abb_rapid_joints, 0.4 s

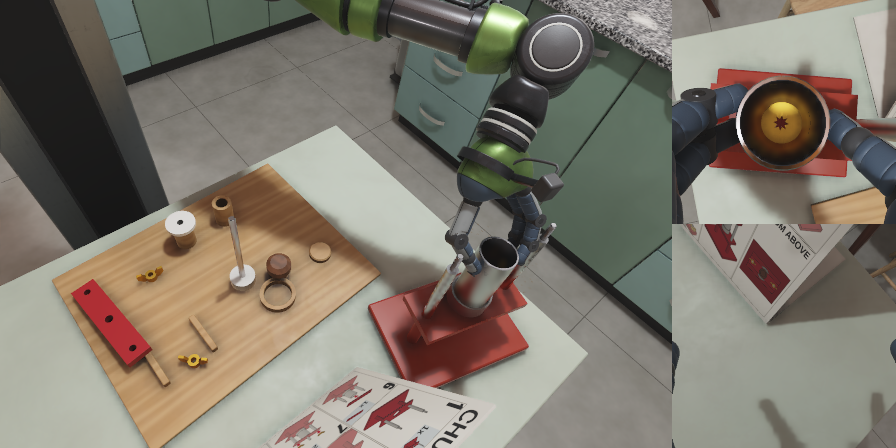R joints 26 15 76 37 -114 1, 568 -303 209, 51 38 -77, 78 -59 22, 126, tips 0 -75 146, 12 74 147, -12 74 147. L joints 23 21 71 48 -96 42, 650 323 228, 51 -13 -85, -29 -96 -3, 42, tips 0 30 145, 12 -28 147, -12 -30 146. Torso joints 822. Base. Camera 726 -43 677, -42 42 -80, 63 78 8
T_ROB_R: MoveAbsJ [26.2,14.8,76.0,37.3,-114.0,1.4], vmax, fine, tool0;
T_ROB_R: g_MoveTo 126.1;
T_ROB_R: Set_thumb [0.0,-74.8,145.6];
T_ROB_R: Set_index [11.5,73.6,146.7];
T_ROB_R: Set_middle [-11.5,73.6,146.7];
T_ROB_L: MoveAbsJ [22.7,20.8,71.3,47.7,-96.3,42.0], vmax, fine, tool0;
T_ROB_L: g_MoveTo 42.4;
T_ROB_L: Set_thumb [0.0,30.3,145.0];
T_ROB_L: Set_index [11.5,-28.5,146.6];
T_ROB_L: Set_middle [-11.5,-29.9,146.4];
Set_torso [822.0];
Set_base [0.0,0.0,0.0];

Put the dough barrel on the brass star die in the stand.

T_ROB_L: MoveAbsJ [22.6,20.8,71.4,47.6,-96.3,42.0], vmax, fine, tool0;
T_ROB_L: g_MoveTo 49.1;
T_ROB_L: Set_thumb [0.0,34.6,145.0];
T_ROB_L: Set_index [11.5,-32.2,146.5];
T_ROB_L: Set_middle [-11.5,-33.6,146.3];
Set_base [0.1,-0.2,0.0];
